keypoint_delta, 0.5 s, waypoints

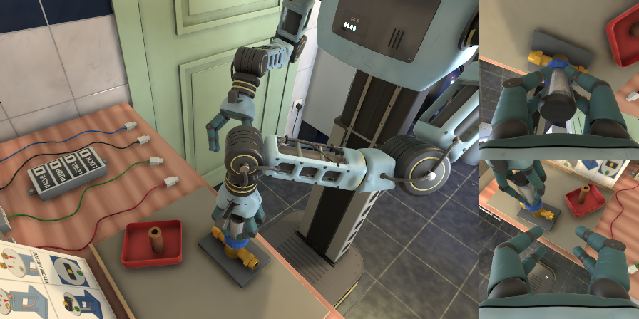R 2 498 569, -22 71 -66, -95 0 32, 46, tips 18 -31 131, 19 31 131, -19 31 131, -19 -31 131. L 30 567 394, 0 100 0, -91 0 42, 15, tips 19 14 131, 19 -17 130, -19 -19 131, -19 17 130. Base. Camera 688, 4 68 73, 100 -7 0

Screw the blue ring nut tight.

R500500500i500500500m500500500r500500500 L500512501513501493486501505t499491497i504513496m504515494r504487496 B500500500
